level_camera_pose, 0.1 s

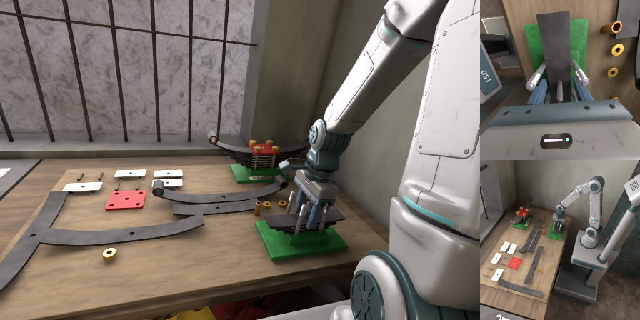R 214 375 475, 0 100 0, -26 0 96, 53. Base. Camera 462, 5 44 90, 99 -11 0
R553594369500600500474500596053 B500500500

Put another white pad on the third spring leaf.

R553593369499600500474500596060
